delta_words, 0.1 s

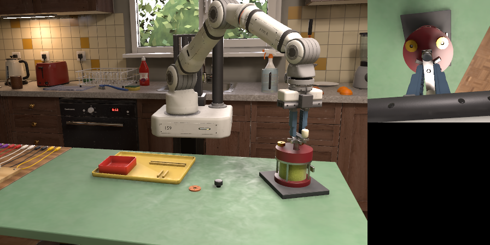R 317 269 948, 0 100 0, 99 0 16, 16. Base. Camera 438, -1 24 97, 100 2 0

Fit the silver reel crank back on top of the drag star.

R down 8 away 1 close 16 B500500500
